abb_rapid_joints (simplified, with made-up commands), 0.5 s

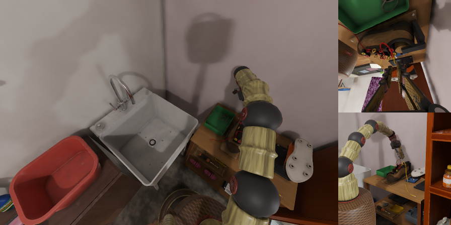R joints -21 52 9 49 -33 101 134, 713 100 199, -24 -67 -70, 94 -34 0, 14. Torso joints 159. Base. Head 39 54. Camera 39 241 841, 45 37 -81, 62 -78 0
MoveAbsJ [-20.8,51.7,8.9,49.5,-33.4,100.8,133.7], v10, fine, tool0;
g_MoveTo 14.0;
Set_torso [159.5];
Set_base [0.0,0.0,0.0];
Set_head [38.6,53.9];

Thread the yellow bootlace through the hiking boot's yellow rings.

MoveAbsJ [-18.6,24.9,18.0,75.7,-32.5,72.8,117.7], v300, fine, tool0;
g_MoveTo 22.0;
Set_base [0.1,-0.1,0.0];
Set_head [38.5,53.9];
